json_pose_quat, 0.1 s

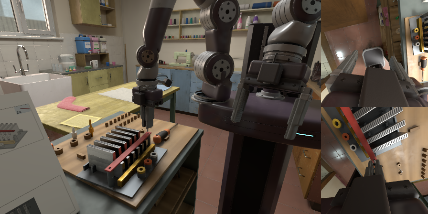R 200 -364 111, 1 0 -100, -21 -98 0, 8. L 288 -39 214, 27 -11 -96, -40 -92 0, 94. Base. Camera 678 -71 365, -84 -43 -33, -46 89 1
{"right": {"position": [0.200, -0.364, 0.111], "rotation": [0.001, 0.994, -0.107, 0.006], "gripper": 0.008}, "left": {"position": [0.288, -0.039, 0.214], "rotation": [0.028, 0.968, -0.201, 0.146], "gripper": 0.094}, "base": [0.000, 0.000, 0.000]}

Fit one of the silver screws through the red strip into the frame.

{"right": {"position": [0.200, -0.363, 0.110], "rotation": [-0.001, 0.995, -0.104, -0.001], "gripper": 0.000}}
